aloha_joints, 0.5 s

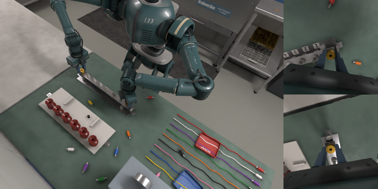R joints 109 40 -118 112 -82 70 156, 419 -163 70, 0 0 -100, -100 -1 0, 27. L joints 88 49 -93 113 -92 86 -144, 414 185 69, 0 0 -100, 49 87 0, 27. Torso joints 380. Base. Camera 780 478 834, -49 -29 -82, -61 78 9
[1.543, 0.848, -1.629, 1.979, -1.614, 1.508, -2.518, 0.24, 1.903, 0.700, -2.067, 1.946, -1.425, 1.224, 2.714, 0.24, 0.380, 0.000, 0.000, 0.000]

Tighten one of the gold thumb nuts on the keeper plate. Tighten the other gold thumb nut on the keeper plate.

[1.559, 0.847, -1.642, 1.977, -1.605, 1.502, -2.504, 0.38, 1.905, 0.697, -2.064, 1.941, -1.417, 1.233, 2.698, 0.38, 0.378, 0.000, 0.000, 0.000]
